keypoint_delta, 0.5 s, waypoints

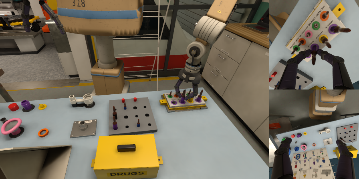R -347 158 561, 0 100 0, 99 0 -15, 126, tips 0 -74 146, 0 74 147. L 236 439 491, 0 100 0, 79 0 -61, 13, tips 0 16 146, 0 -14 147. Base. Camera 505, 0 63 78, 100 -1 0

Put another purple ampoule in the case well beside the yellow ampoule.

R500500500 L501509500489500508510500492t500494499i500508497
